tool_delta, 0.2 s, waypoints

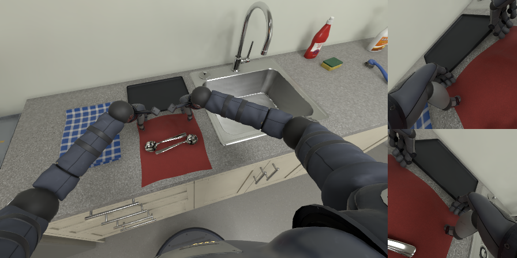R -32 601 515, 0 100 0, -42 0 91, 35, tips 14 22 124, 21 72 125, 4 71 125, -12 72 122, -28 73 109. L -219 601 467, 0 100 1, 8 1 -100, 34, tips 14 -21 124, 21 -71 125, 4 -70 125, -12 -71 122, -28 -74 109. Base. Head -14 54. Camera 616, 0 81 59, 100 0 0

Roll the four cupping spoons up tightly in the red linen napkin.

R499496505500500501494t500504500i500497500m500496500r500495500l500495500 L499504505499500500492t501495500i500505500m500505500r500505500l500505500 B500500500 E500500
